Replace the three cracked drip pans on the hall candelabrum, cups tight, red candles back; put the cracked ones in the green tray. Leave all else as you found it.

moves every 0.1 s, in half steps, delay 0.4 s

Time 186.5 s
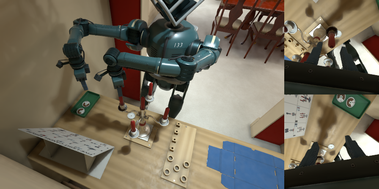C550 R425653397500600500471500596066e414609469 L473655383504600499471502596037e544603368

L500518500
L500506500
hold
L500500500500500500484
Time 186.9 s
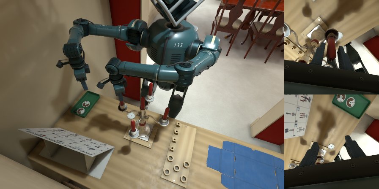C550 R425653397500600500471500596066e414609469 L473667382504600499471502596032e544607367

hold
hold
hold
hold
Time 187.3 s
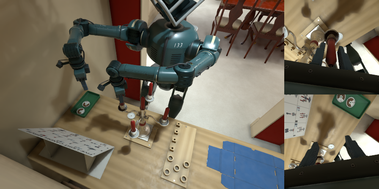C550 R425653397500600500471500596066e414609469 L473668382504600499471502596032e544608367

L500500500500500500494
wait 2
L500482500
L500466500
L500452498
L504450492500498500500
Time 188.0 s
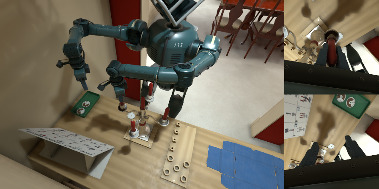C550 R425653397500600500471500596066e414609469 L473668382504600499471502596020e544608367

L521450467500492500500
L545454443500486500500
L566464422500480502500
L578480416500478502500
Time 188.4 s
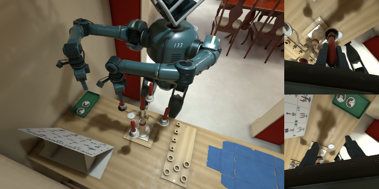C550 R425653397500600500471500596066e414609469 L473659382504600499470502595020e545604367

L586494416500474500500
L588506420500472500500
L590516424498470500500e593502466
L590526426498468500500e591506472
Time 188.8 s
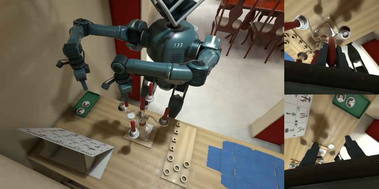C550 R425653397500600500471500596066e414609469 L485652367502600499458502591020e559600358

L590534428500466500500e591512478
L590544430502466500500
L586552434500466500500
L583560440500466502500
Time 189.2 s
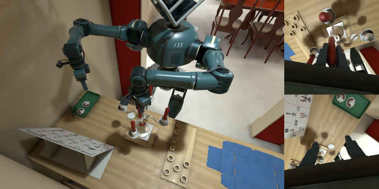C550 R425653397500600500471500596066e414609469 L504655351502600499439502579020e578601351

L579570446500468502500
L575576448500468502500
L567586454500468500500
L561594461500470500500
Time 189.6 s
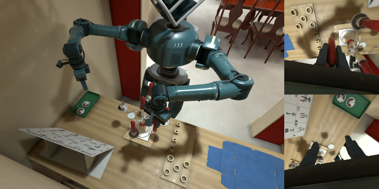C550 R425653397500600500471500596066e414609469 L522666337501600500421501562020e596606348

L553602467498472500500e534540503
L543606473498474502500e522542501
L532610481500476502500e510546502
L520604490500482500500
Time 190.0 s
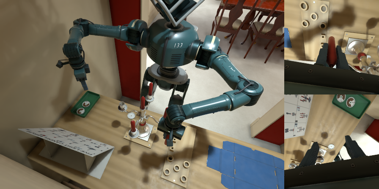C550 R425653397500600500471500596066e414609469 L537684327501600501409500542020e608615348

L512582496500488500500
L504554498498492500500
L500526498
L500508500
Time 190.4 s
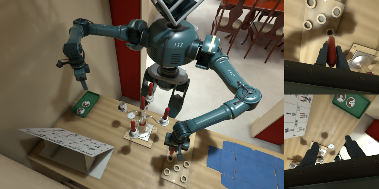C550 R425653397500600500471499596066e414609469 L544706323500600501403500526020e610625348

hold
hold
L500500500
hold
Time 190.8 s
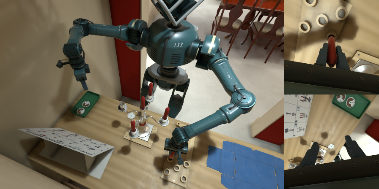C550 R425653397500600500471500596066e414609469 L545714323500600500403500523020e609628348

L500502500
L500504500
L500508500
L500508500
L500508500
L500508498
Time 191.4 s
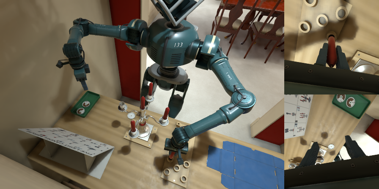C550 R425653397500600500471500596066e414609469 L545714323500600500403500523020e609629348

L500508498
L500510500
L500510502
L500510500
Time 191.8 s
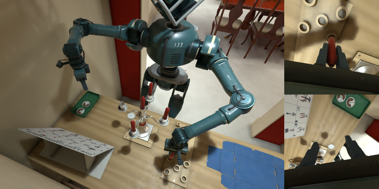C550 R425653397500600500471500596066e414609469 L545716322500600500403500523020e608630348

L500510500
L500510500
L500510500
L500510500
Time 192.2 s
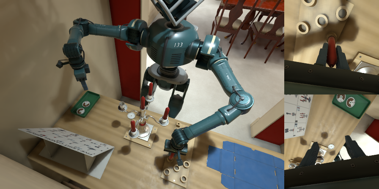C550 R425653397500600500471500596066e414609469 L545718322500600500403500523020e608631348

L500510500
L500510500
L500510500
L500510500
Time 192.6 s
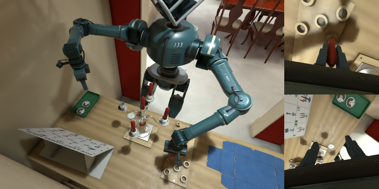C550 R425653397500600500471500596066e414609469 L545720323500600500403500523020e607632348

L500508500
hold
hold
L500500500
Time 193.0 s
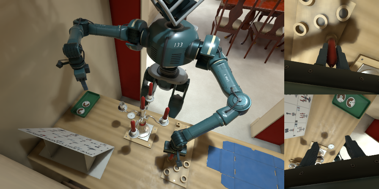C550 R425653397500600500471500596066e414609469 L545722322500600500403500523020e607633348

hold
hold
hold
L500500500500500500510
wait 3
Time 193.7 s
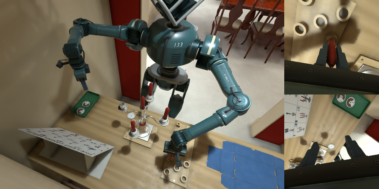C550 R425653397500600500471500596066e414609469 L545722322500600500403500523020e607633348

hold
L500486500
L500466500500500500516
L498440498500504500500
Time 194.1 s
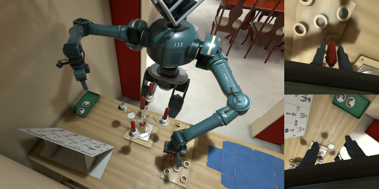C550 R425653397500600500471500596066e414609469 L545722322500600500403500523030e607633348

L498424500500508500500
L492402502500514500500
L486388504500520500500
L478380507500526498500
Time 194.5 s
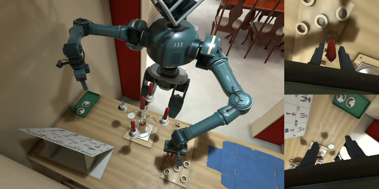C550 R425653397500600500471500596066e414609469 L545715322500600500403500524045e608630348

L470378509502530498500
L460384515502532498500e474442499
L450390519500534498500e464446499
L439394527500538498500e452452499
